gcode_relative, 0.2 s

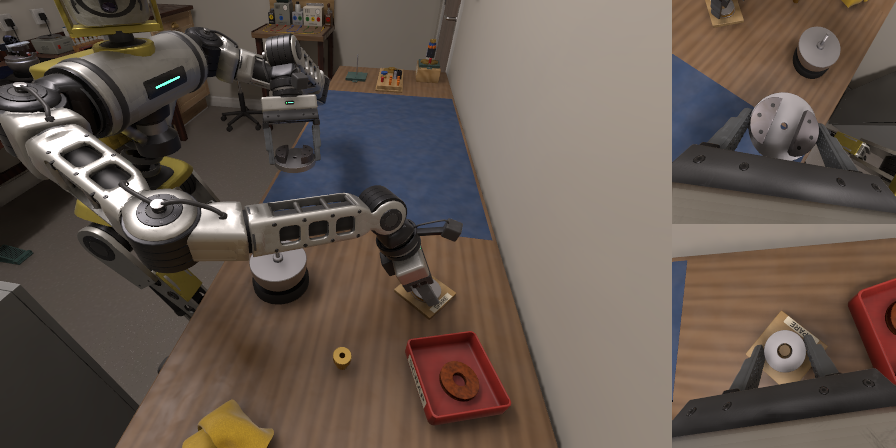R 673 -140 25, 49 15 -86, 30 -96 1, 55. L 361 19 159, 23 -46 -86, -89 -45 0, 86. Base. Camera 602 -555 502, -19 73 -65, 97 26 1

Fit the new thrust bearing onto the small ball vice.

T1 G91 G1 X-1.9 Y-0.4 Z20.1 A0.0 B0.0 C0.0 S44.4
T2 G91 G1 X0.0 Y0.0 Z0.0 A0.0 B0.0 C0.0 S76.2
